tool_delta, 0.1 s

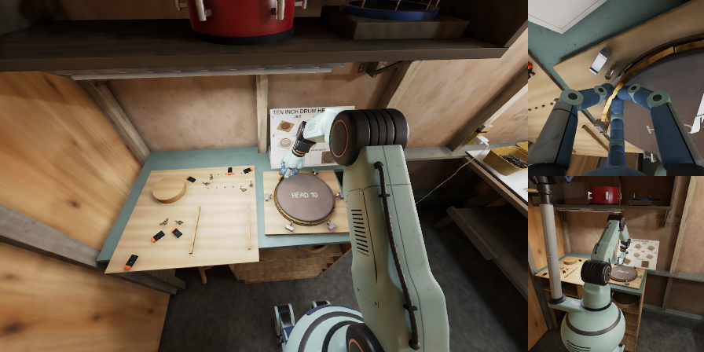R 107 648 549, -24 97 -1, 60 14 -79, 4, tips 0 -12 146, 7 6 144, -6 6 144. Base. Head -5 50. Camera 707, 0 77 64, 100 0 0

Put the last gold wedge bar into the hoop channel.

R500500500500500500512t500494500i508503502m491503503 B500500500 E500500
